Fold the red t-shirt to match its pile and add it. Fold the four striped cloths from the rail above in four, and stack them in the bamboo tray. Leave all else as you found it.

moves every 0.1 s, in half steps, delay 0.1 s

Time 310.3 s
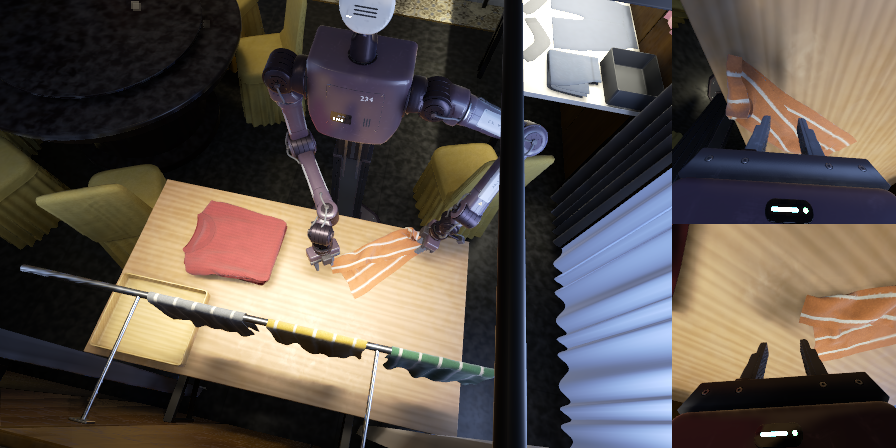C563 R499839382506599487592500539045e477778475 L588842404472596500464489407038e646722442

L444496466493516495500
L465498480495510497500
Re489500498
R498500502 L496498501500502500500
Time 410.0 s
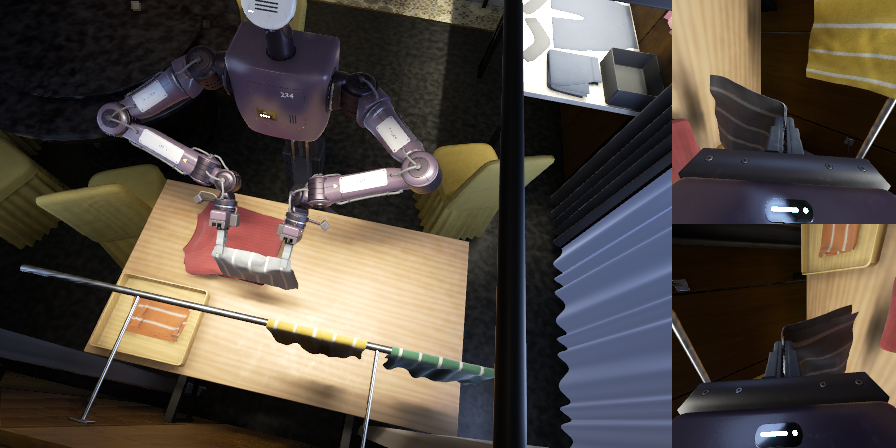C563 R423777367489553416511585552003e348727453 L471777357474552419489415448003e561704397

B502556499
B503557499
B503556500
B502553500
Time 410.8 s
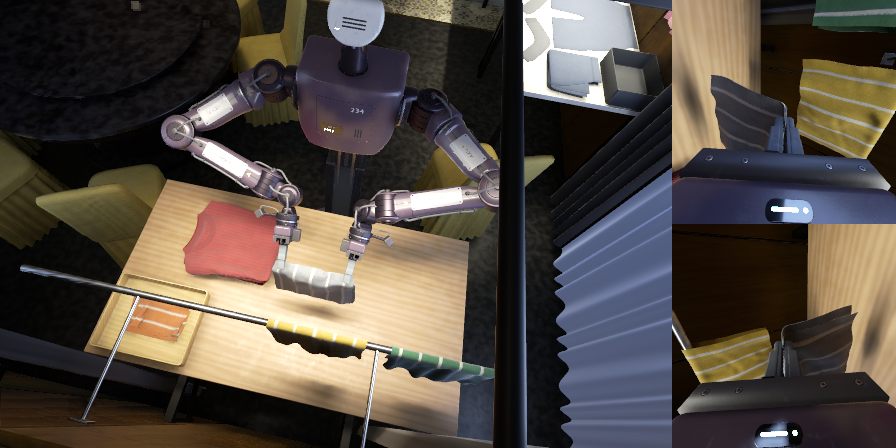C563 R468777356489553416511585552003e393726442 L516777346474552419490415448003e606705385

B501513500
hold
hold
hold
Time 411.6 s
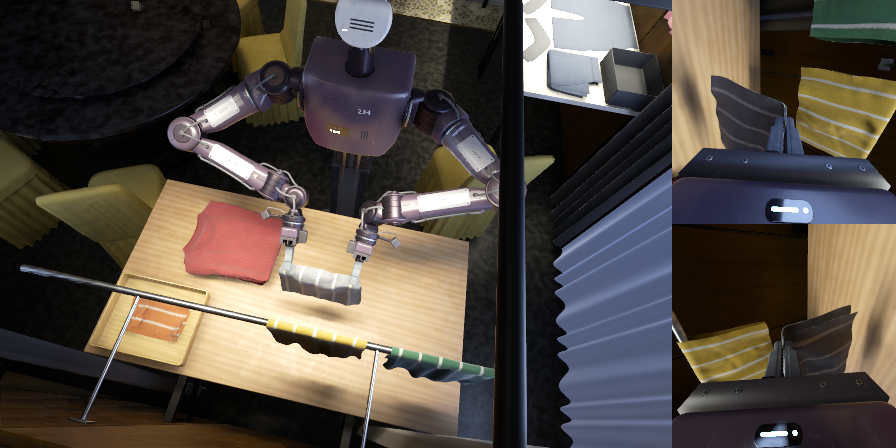C563 R471777355489553416511585552003e399726441 L520777345474552419489415449003e612705384

hold
hold
hold
hold
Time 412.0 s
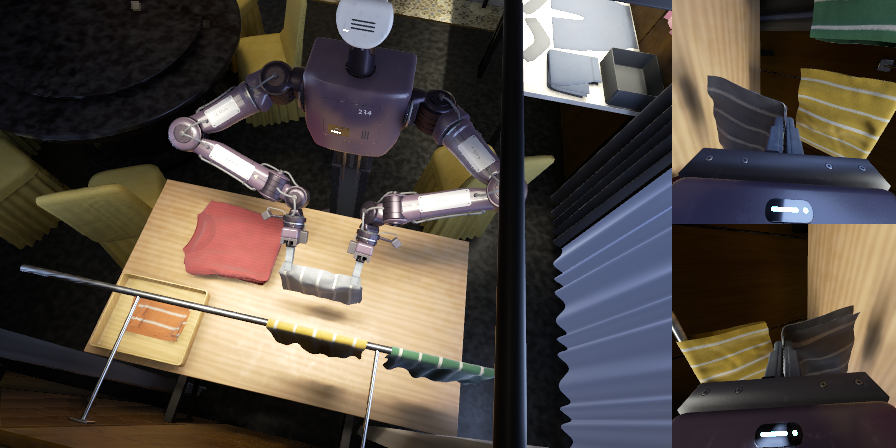C563 R471777355489553416511585552003e399726441 L520777345474552419489415448003e612705384

hold
hold
hold
hold
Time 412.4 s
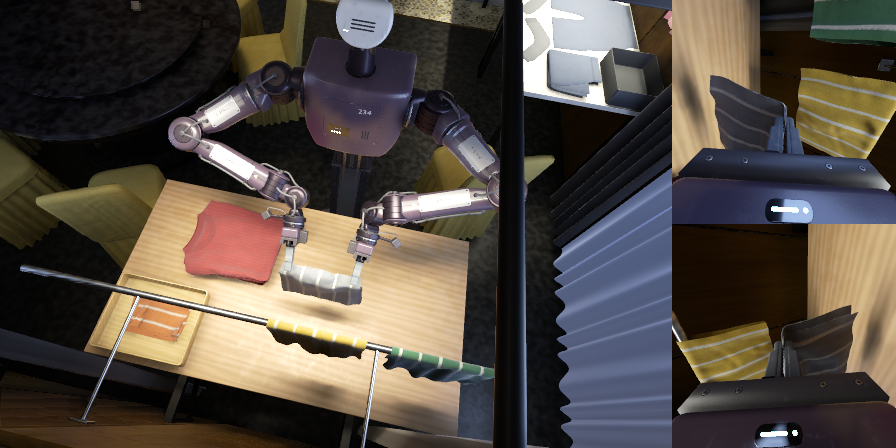C563 R472777355489553416511585552003e399726441 L520777345474552419489415448003e612705384

hold
hold
R498528498502500500500 L498526498502500500500
R495556495504500499500 L494554493504500499500
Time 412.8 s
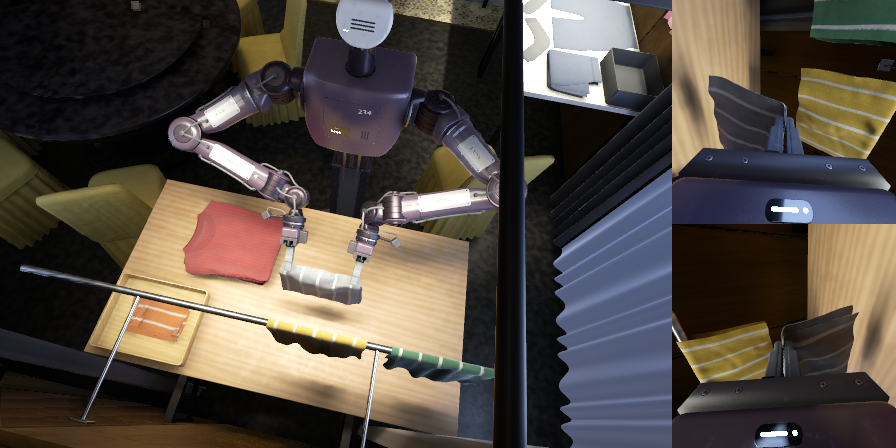C563 R471777355489553416511585552003e399726441 L520777345474553419489415448003e612705384

R494564491504500499500 L494564491504500499500
R494564491504500499500 L494564491506500499500
R493564493504500499500 L494562493506500499500
R495564497506498499500 L497562495504500499500e460514484
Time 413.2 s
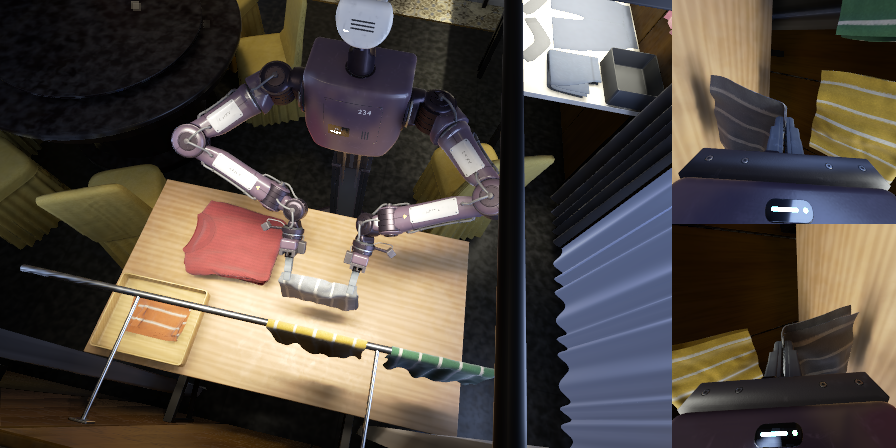C563 R470792352489555417512583554003e401727437 L518792342475556421489417445003e604706380

R495564497505498497500 L495562495504502499500e458516486
R495562495504500497500 L495560495506502499500e468526492
R496556503504500499500 L498556502506500499500e481536498
R502550510504500499500 L504552509504500499500e490542502
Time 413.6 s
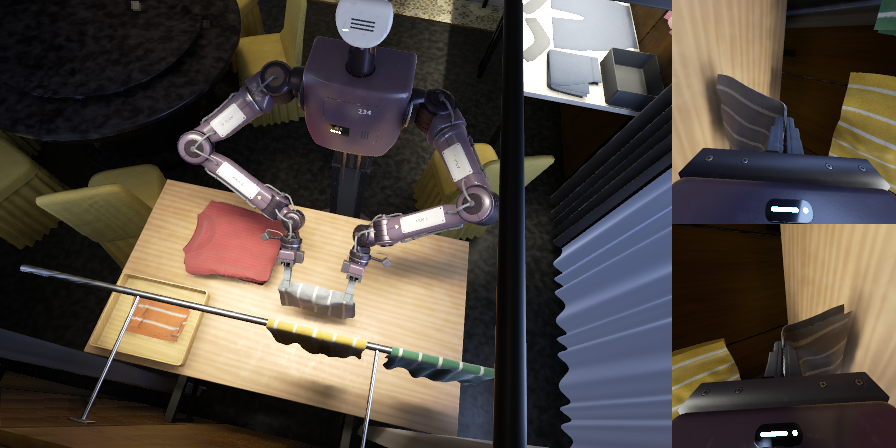C563 R468806351490558419512581557003e404732435 L517806340475559423488419442003e596710377

R505548515506500499500 L505548513504500499500e497542505
R506544517 L505544515504500499500e502542508
R505536525504500499500 L506534527504500499500e506536509
R508524537506500499500 L510524537506500499500e515530511
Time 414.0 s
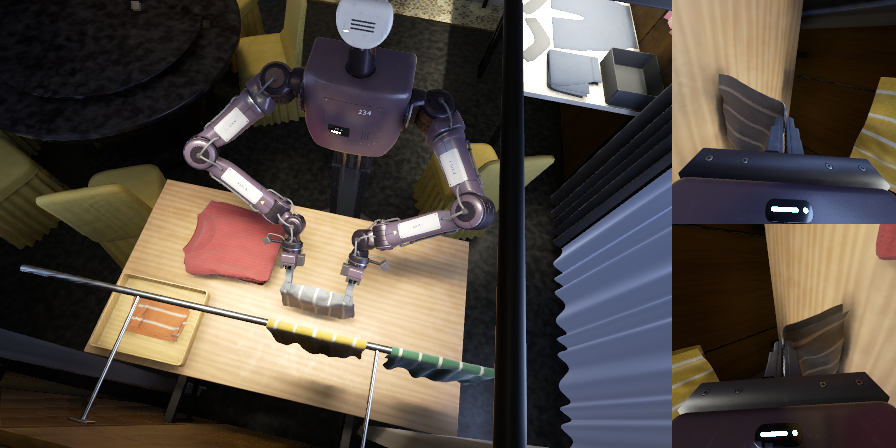C563 R469817354491561421513579560003e407736433 L517817343476561425487421440003e595719378

R508518541 L510520541e517528513
R508518541504500499500 L508518541504500499500e513526512
R510518541504500499500 L508518539504500499500e506518507
R508518541506500499500 L508518539504500499500
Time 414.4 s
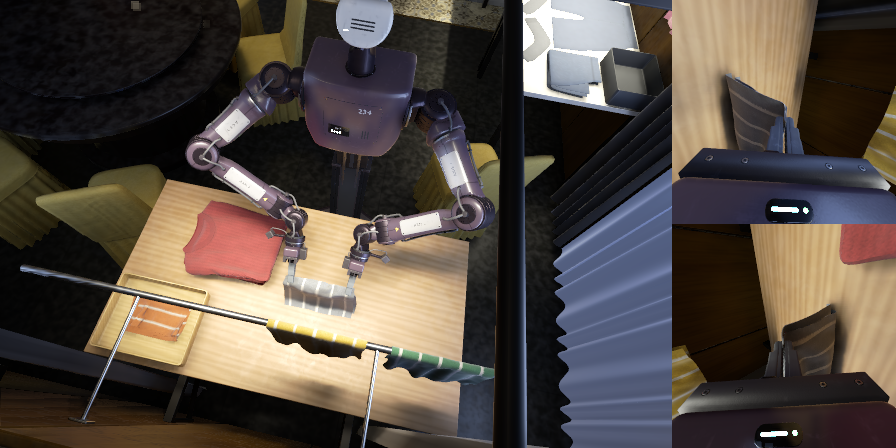C563 R471822362491564424514577563003e408737434 L519821352476564427487424437003e597724380

R508518539 L508518541504500499500
R508520539504500499500 L508520541504500499500
R511528545504500499500e511510492 L511528543504500499500e495524507
R510538549504500499500e516516490 L510538547504500499500e499538513
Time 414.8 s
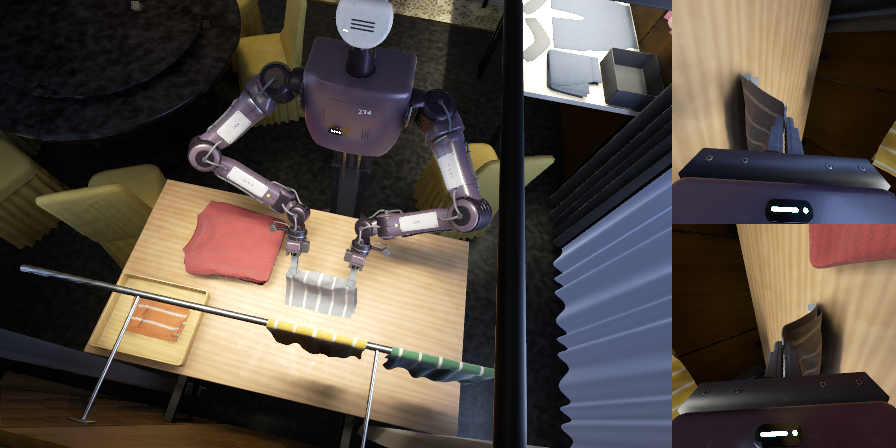C563 R473826371492567426514574565003e408739434 L521826360476566429486425435003e596727380

R510540549e518530507 L512542551504500499500e497544517
R510542551504500501500e515544525 L512542551e496546519
R512542551e516544527 L510542551502500500500e497548523
R510542549502500500500e516540527 L510542549502500500500e499548527
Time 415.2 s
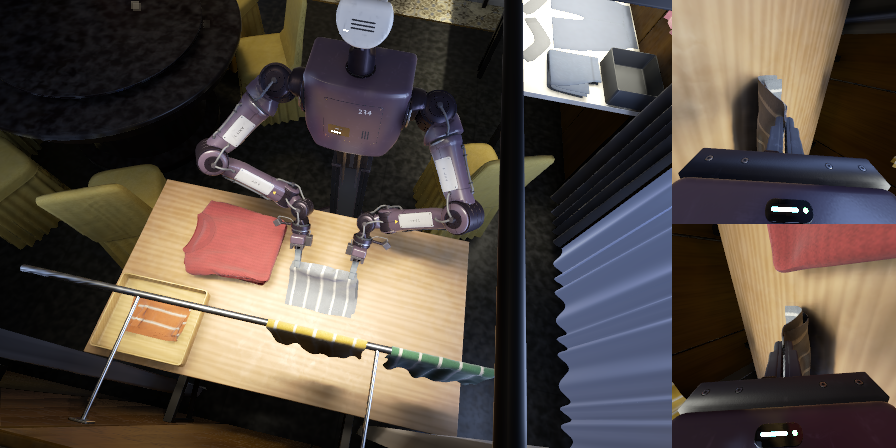C563 R475836381492569428514572568003e412745435 L523836371477569431486427433003e595736383

R510542551504500499500e516538529 L510542549504500499500e502550530
R512542551e517534525 L510542551e505550534
R510542549502500500500e516534529 L510542549502500500500e506550538
R510542549504500499500e517532531 L510542549502500500500e507548542
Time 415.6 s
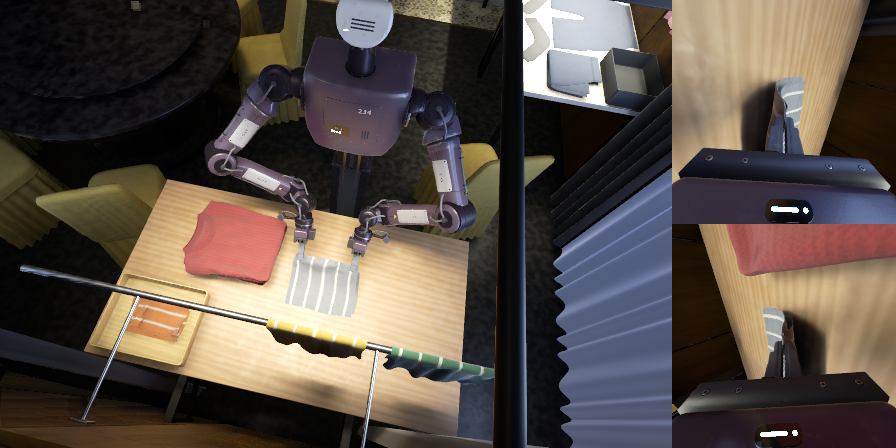C563 R477846392492570429514571569003e416754441 L526845382477570433485429431003e594747390

R510540551 L510542551504500499500e511546545
R510540549504500499500 L510540551e512544549
R512542549e519528531 L512542549502500500500e513542552
R512540547504500499500e518528537 L512540547504500499500e513536552
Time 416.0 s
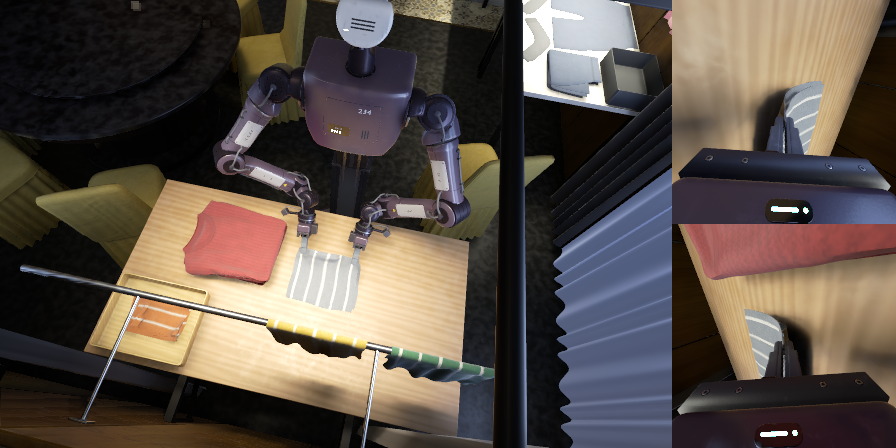C563 R479855403493572431515569571003e420760446 L528855392478572434485431429003e595758400

R507526535 L509526535e512524538
R504512520502500500500 L504512522e511512522
R503508514504500499500 L503508514502500502500e510506516
R503508514 L502508512504500499500e509504514
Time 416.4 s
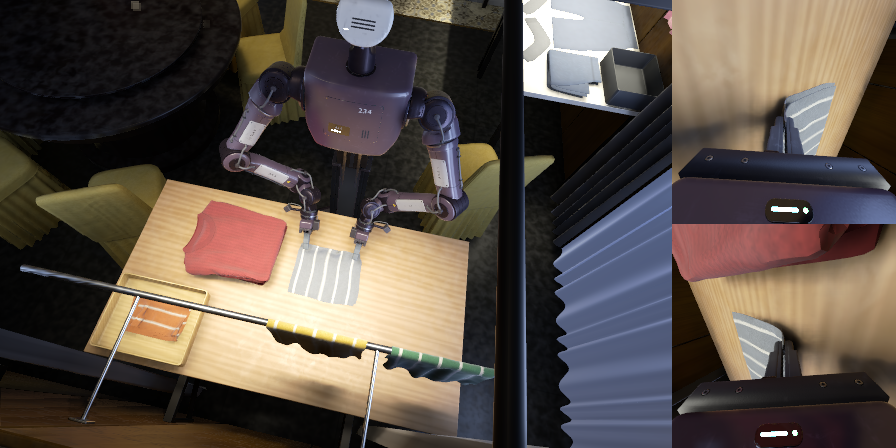C563 R481861409493573433515568572003e423765452 L529860399478573436485432428003e597764409

L502504508
hold
hold
hold
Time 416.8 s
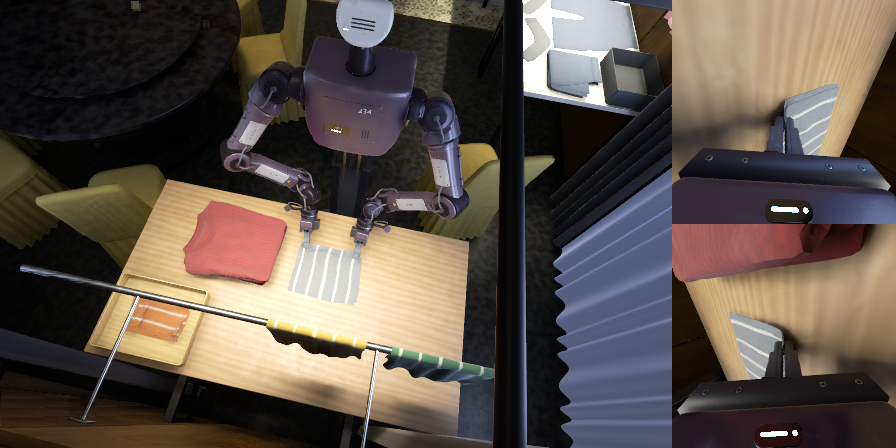C563 R481861411493574433515567573003e424765452 L530861400478574436485433427003e599765411

hold
hold
hold
R500500500 L502500502
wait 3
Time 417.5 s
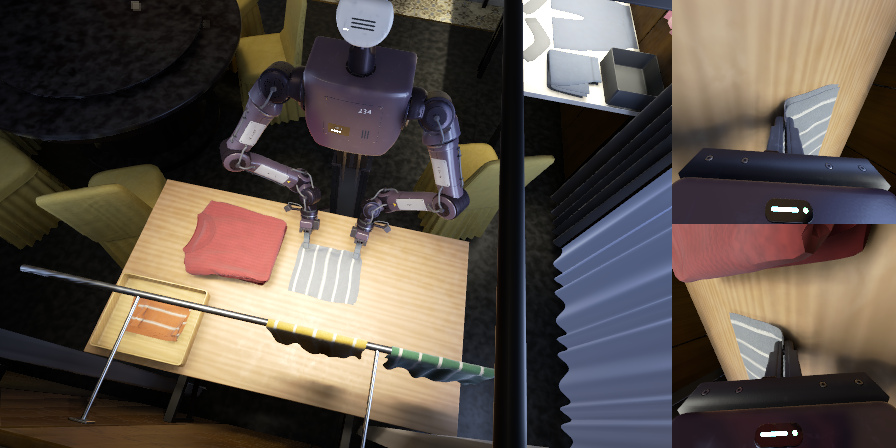C563 R481862410493574433515567573003e424765452 L530861400478574436485433427003e599765411

R500496502500500500510 L500496502500500500510
R500494502500500500515 L500494502500500500515e510502508
R501494504 L501494504e513502512
R503492505500500500519 L501494506500500500516e510502510
R504492507 L501492506e508502511
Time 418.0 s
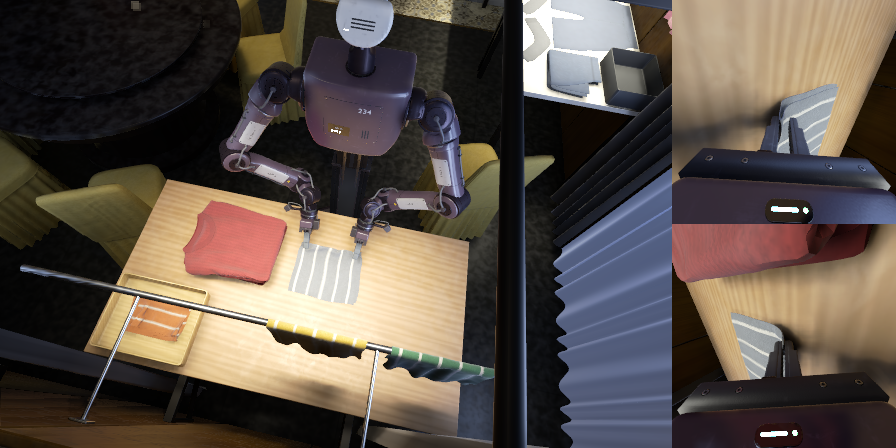C563 R481861410493574433515567573003e423765452 L530861400478574437485433427018e600765412

R502494508500500500511 L502494508e508502511
R504496520502500500500 L504494520
R507494533504500499504 L507494533504500499506
R508490539506500499500e494502520 L508490539506500499500e515502515
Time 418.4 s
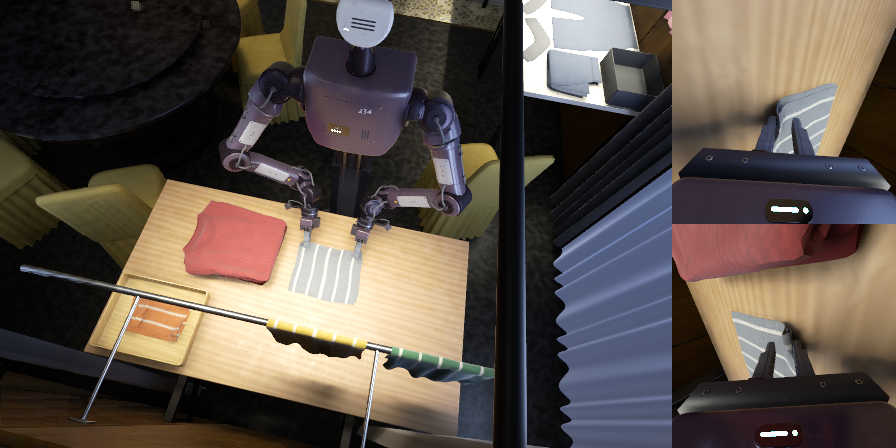C563 R482860412493574434515567573024e423765453 L530859402478574437485433427022e602766415

R508486539508500498508e488500529 L508486539508500498508e523500522
R507472535510500498500 L507472535510500498500
R506456527512500498510 L506456527512500498510
R503444514514500497500 L503444514514500497500
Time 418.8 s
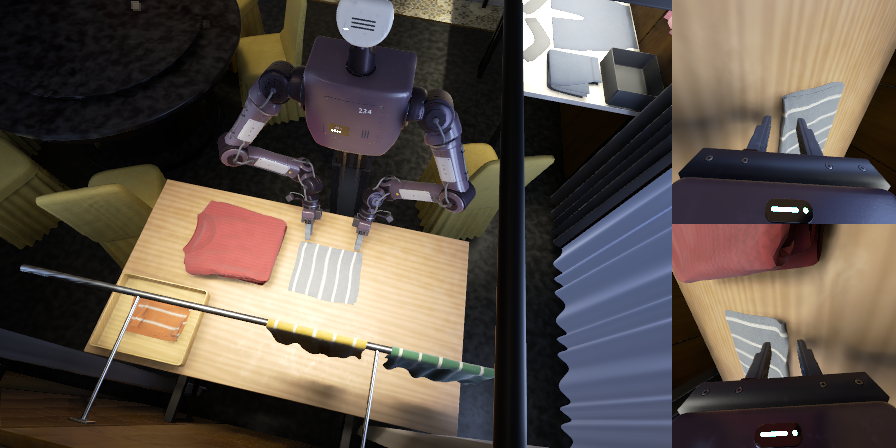C563 R483856421494579438516562577036e421764457 L532855411479579442484438423036e606765418

R501440504512500498500 L501440504512500498500
R500462502506500499500 L500462500506500499500
R502488502 L500488502
L500498502500500500500
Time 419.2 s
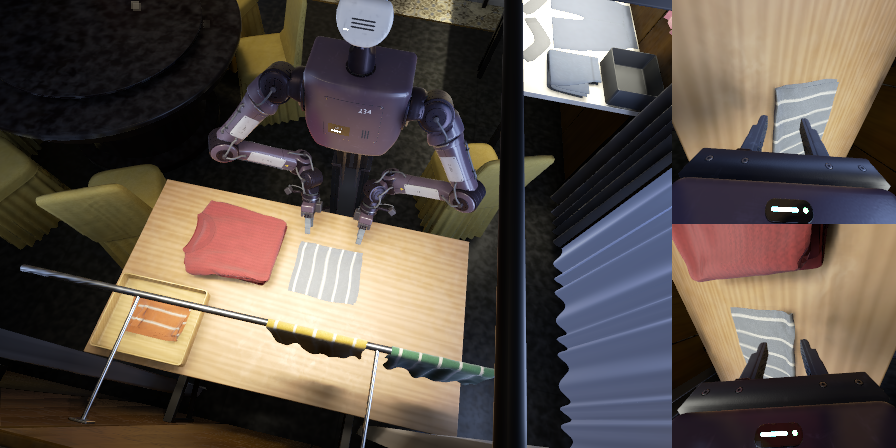C563 R484845422496584445517555582046e415759457 L532845412480583449483445418046e611761415

hold
hold
R501502485505492505500 L496502501506490507503
R502502471508482511504 L492502502511482514504
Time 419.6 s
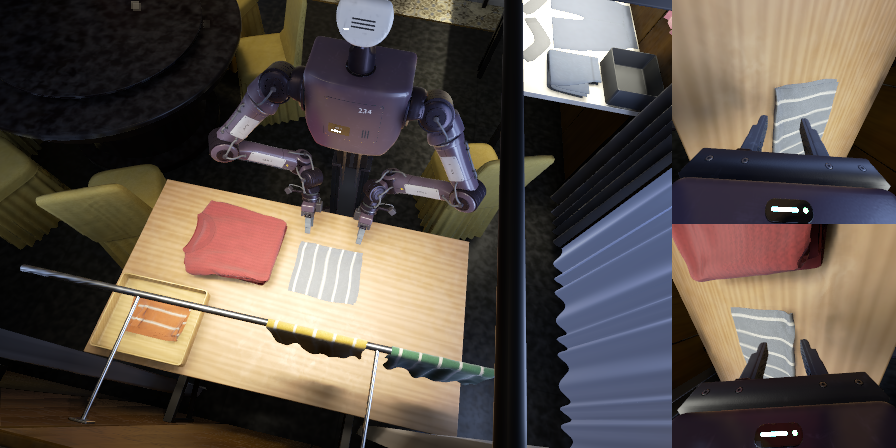C563 R484845423496583445517555582046e415759457 L532844412480584449483446418046e611760415

R501502467509478513500 L492502502512478518500
R504502469511478512505 L490502502512478518506
R504502469511478512500 L490502502513478516500
R504502469508476511500 L493502504513478516500
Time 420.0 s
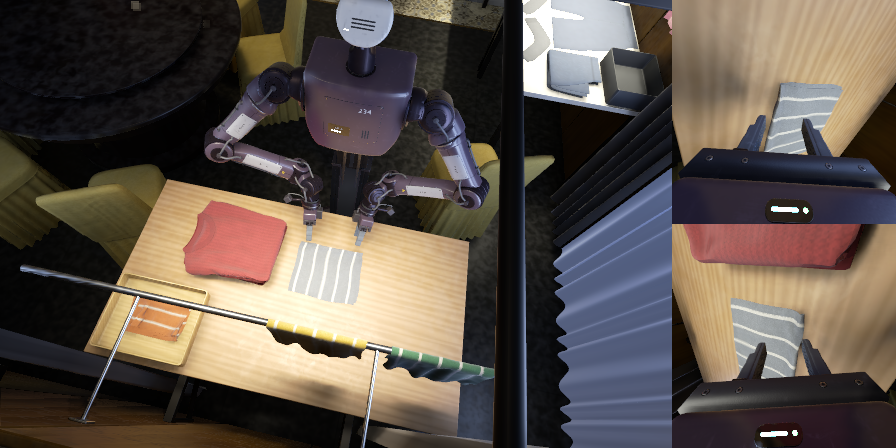C563 R484846415496587451499549587051e412756455 L530845412478585453503452412052e615760418

R504502469508476511500 L492502502513480516500
R504502469510478510504 L490504500513480514503
R504502469510478510500 L488504500513478512500
R504504471508476511500 L490504500513478512500
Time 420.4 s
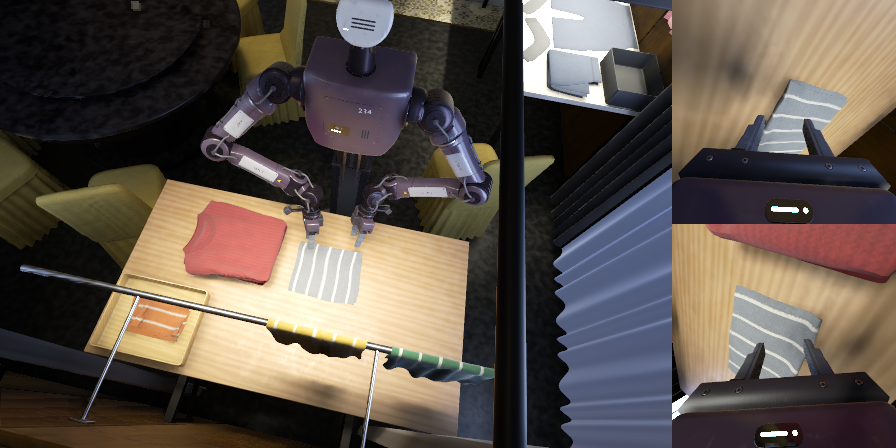C563 R485846407497590456480542588055e411756456 L528846412476587458522463410055e618759421

R507504472510476508500 L490504500513478512500e506500509
R506504470510478508504 L490504500513478512504e504502507
R506504470510476508500 L488504500514478509500
R506504470510476508500 L488504500514478507500
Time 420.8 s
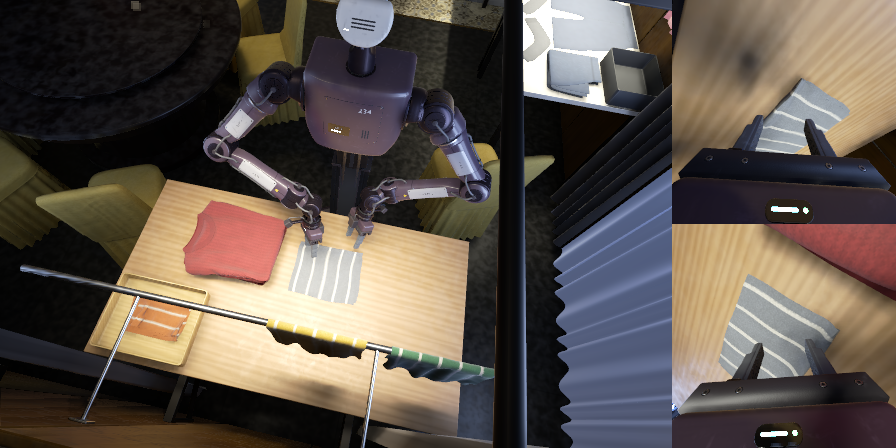C563 R486847400497593462461534586059e414758456 L525847411475589463541475412059e619760424

R508504472508476509500 L485504499512478508500
R508504472508476509504 L485506499512478508504
R508504472509476506500 L485506499511478506500
R508506472509476506500e528508468 L485506497511476506500
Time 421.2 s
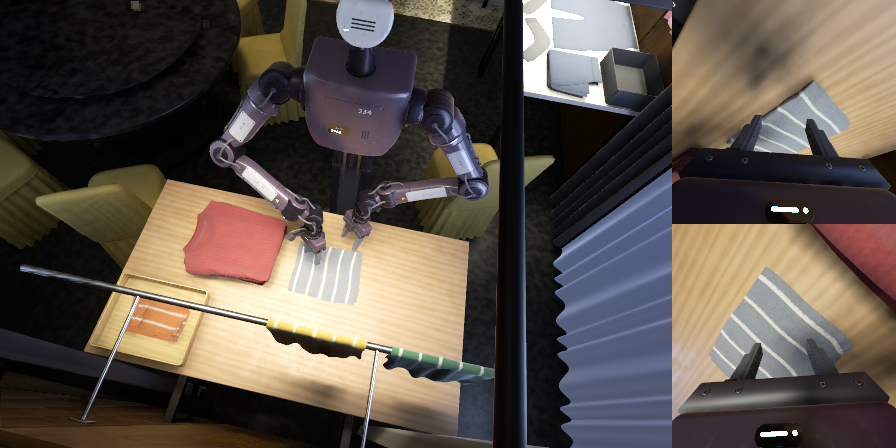C563 R488849393497595468443525579063e419762453 L522849411475591467557486419063e618762428

R510506471509476506500 L483506497511476504500
R510506471509476506504 L483506497511478502504
R511506473507476507500 L483506497511478502500
R511506473507476507500 L483508497511476502500
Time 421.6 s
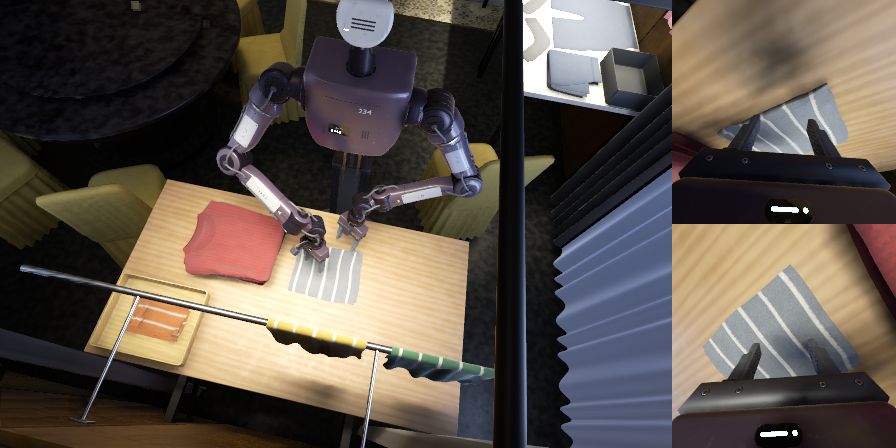C563 R490850386498597475429516568067e425763446 L519850410478593471571495430067e614766433

R511508475509476504500 L481506498511476502500
R513508473509476504503 L483506495510476500504
R513506473509476504500 L480508494510476498500
R513506473509476502500 L481508496508476498500
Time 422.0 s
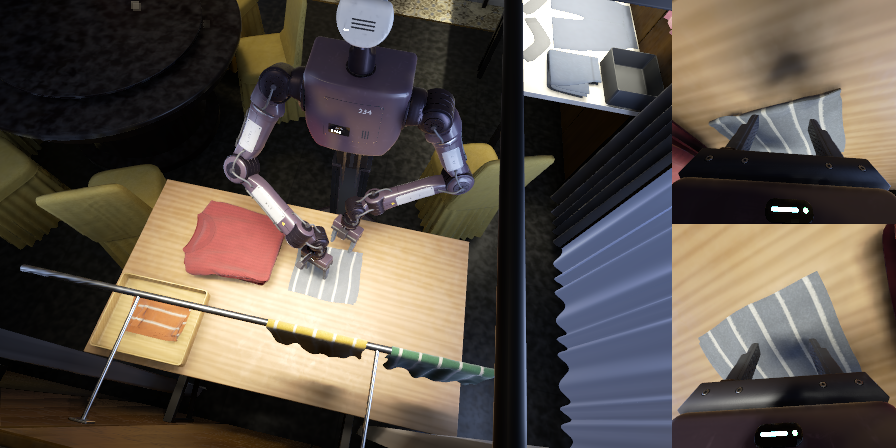C563 R492852380498598481416509554070e432763438 L515852408483595476583501444071e608770438

R513508475509476502500 L481508496508476498500
R514508477509476504504 L480508494507474496503
R513508475507476503500 L478508494507474494500
R513508475507476503500 L478508494507476494500
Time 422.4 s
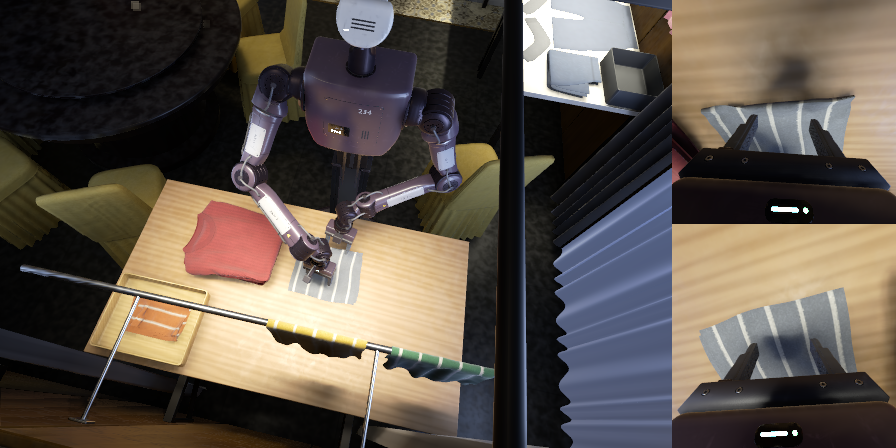C563 R495854374499599488407503538074e440762429 L510854407489597479592502462074e600775442

R513508475509476502500 L478508494505474497500
R514508477508476500500 L481510496504476497500
R509518486504486501500 L489520496502486498500
R504528497500496500503 L498528498502496498503
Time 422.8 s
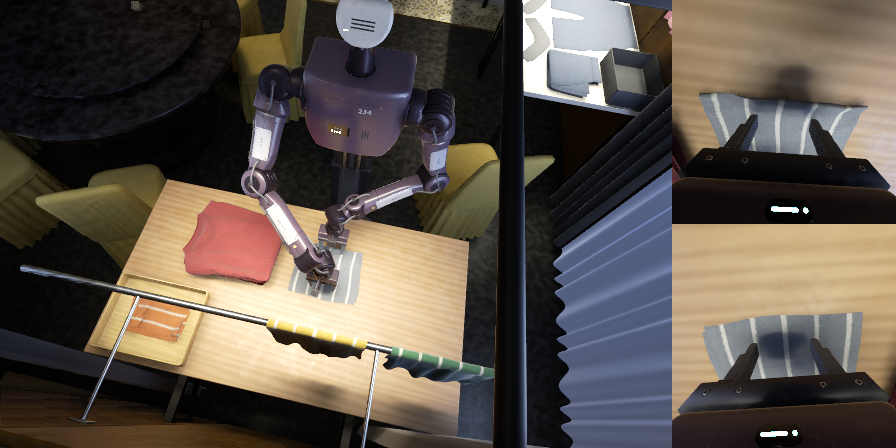C563 R498857368499600494402500519074e448759422 L506857405496598482598500480074e590778443

R500528502 L500526502
R499522504500500500500 L499518504
R500514502 L500514502
R500510502 L502514500
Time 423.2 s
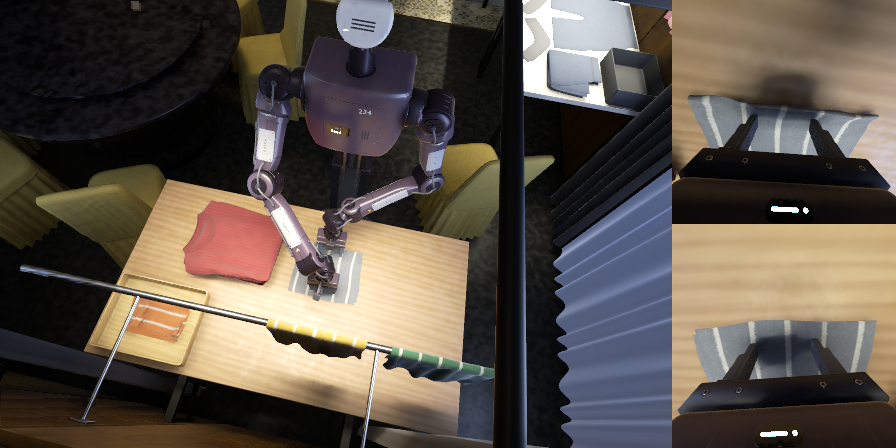C563 R498863367499600495402500517077e453759421 L505862405497599483598500482076e587778443

R500506502500500500497 L500508500498500500497
hold
L502504502500500500500
R498504502500500500496 L502504502500500500496
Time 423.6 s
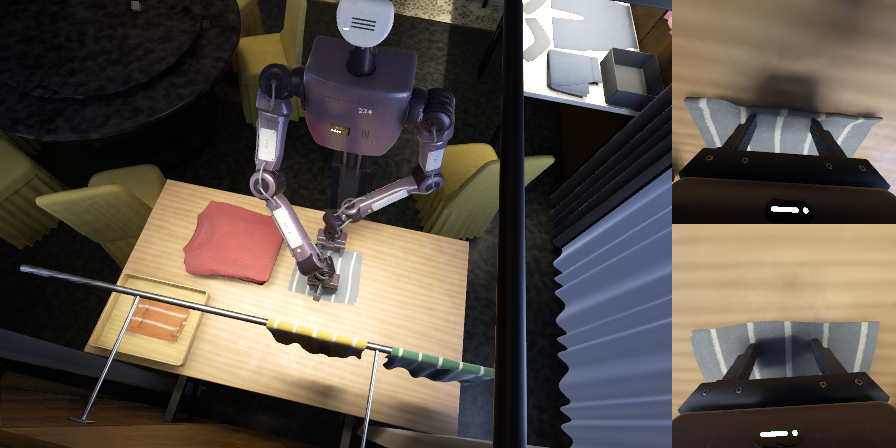C563 R499864367499600495402500517077e454759421 L505863405497598482598500482077e587778443

R498504502 L502504502500500500509
R498504502500502500503
hold
hold
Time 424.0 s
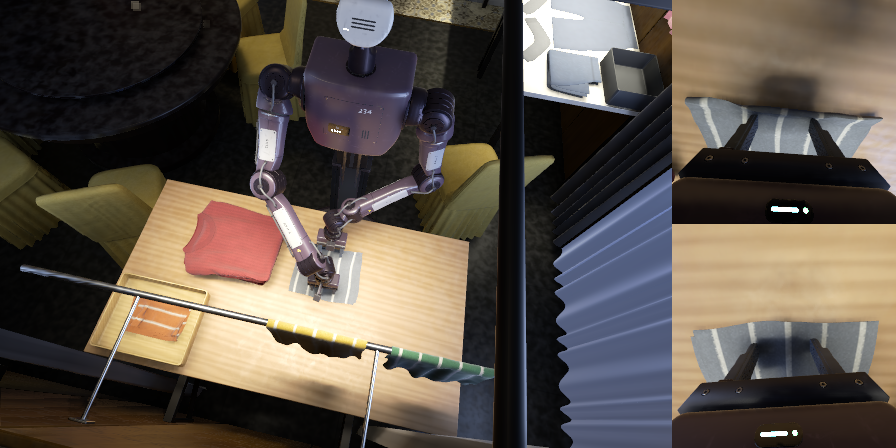C563 R499864367499600495402500518073e454759421 L505863405496598483598500482073e587778443

R499504504498500500494 L503504504500500500494
R499504506498500500490 L503504504500500500490
R499504506500500500490 L503504505500500500490
R499506506500500500490 L503504505500500500490
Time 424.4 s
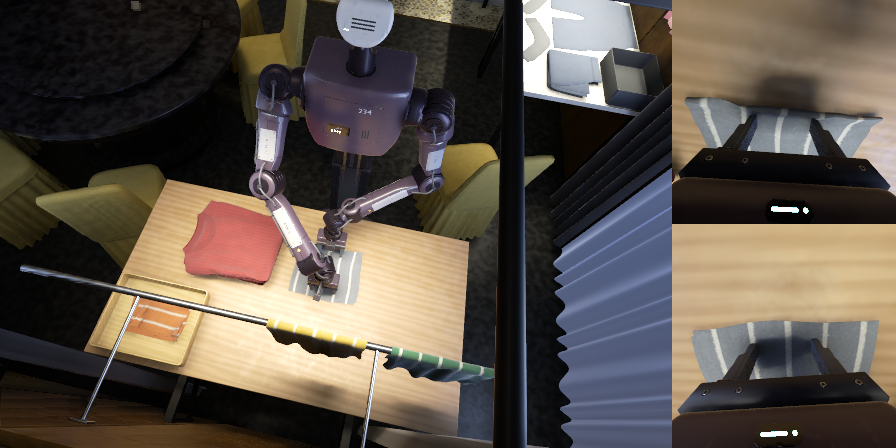C563 R499864367499600494402500518076e453759421 L505863405496598483598500482075e587778443

R500506508500500500490 L503504505500500500490
R500506508500500500490 L504504507500500498490
R500506508502500500490 L502504508502500500490
R500506510502500500490 L501504506502502500490
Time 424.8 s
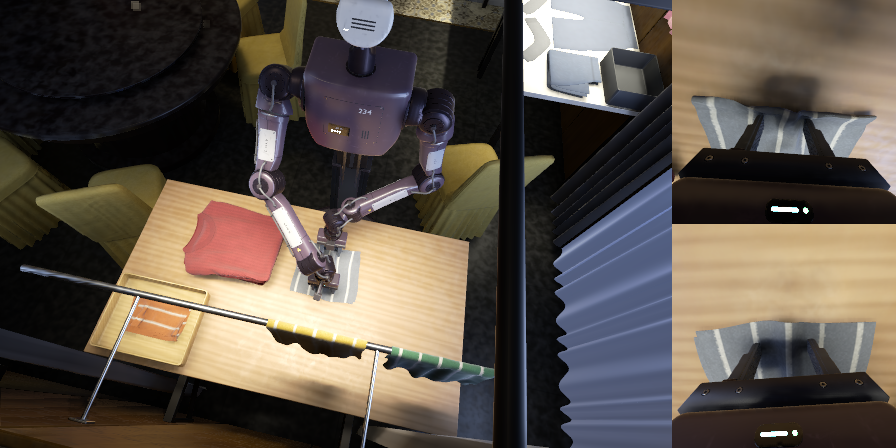C563 R499864367499600494402500518066e453759421 L505863405497598482598500483056e587778443

R498506509500500500490 L504504507500502500490
R498506509500500500490 L503504505500500500490
R498506509500500500490 L503504505500500498490
R500506508500500500490 L503504505500500500490
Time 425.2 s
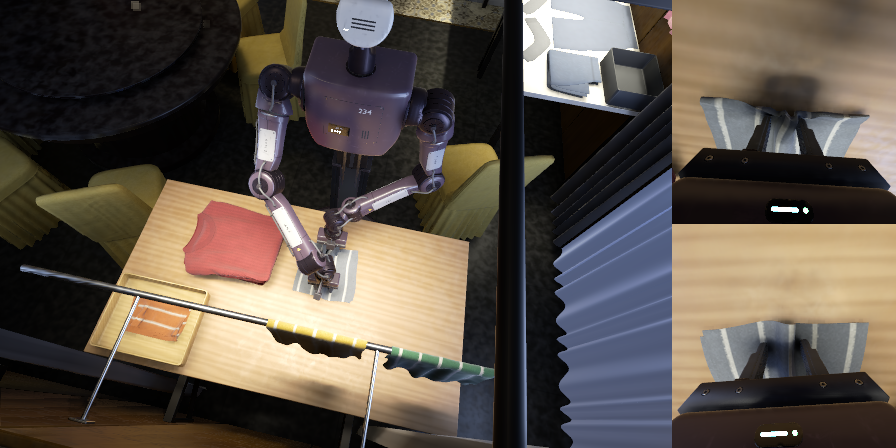C563 R499864368499600494402500518047e453760422 L505863406497598483598500482036e587778444

R500506508500500500490 L503504505500500500500
R500506508500500500490 L503504505500500500490
R498506509500500500490 L504504507500500498490
R498506509502500500490 L504504507500500498493
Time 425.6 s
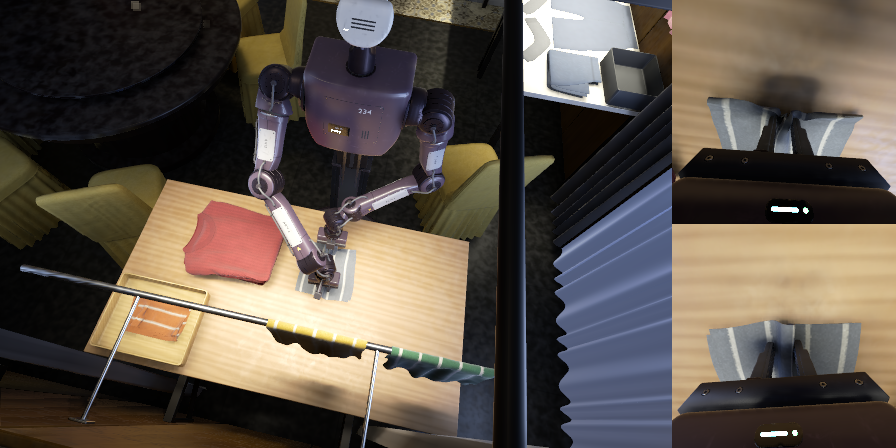C563 R499864368499600494402500517027e452760422 L505863406496598482598501483017e588778444

R498506509502502500492
R500506508500502500491 L502506508502502500494
R500506508500500500494 L502506508502502500494
R500506508500500500495 L502506508
